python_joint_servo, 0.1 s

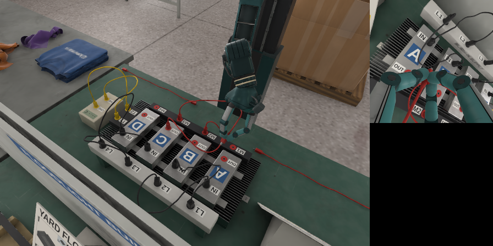R joints -18 0 129 28 -91 94, 459 143 231, 61 -3 -79, 13 -98 14, 2, tips 0 -13 151, 1 1 149, -11 7 151. Torso joints 811. Base. Camera 902 279 769, -57 -36 -74, -56 83 3
arm.servo_j([-0.309, 0.004, 2.258, 0.482, -1.593, 1.645])
arm.gripper.move(0.002)
arm.move_thumb(0.000, -0.013, 0.151)
arm.move_index(0.001, 0.001, 0.149)
arm.move_middle(-0.011, 0.007, 0.151)
torso.move(0.811)
base.move(0.000, 0.000, 0.000)

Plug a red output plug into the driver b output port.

arm.servo_j([-0.057, 0.141, 2.245, 0.709, -1.819, 1.839])
arm.gripper.move(0.027)
arm.move_thumb(-0.001, 0.015, 0.132)
arm.move_index(-0.023, -0.013, 0.128)
arm.move_middle(0.020, -0.014, 0.121)
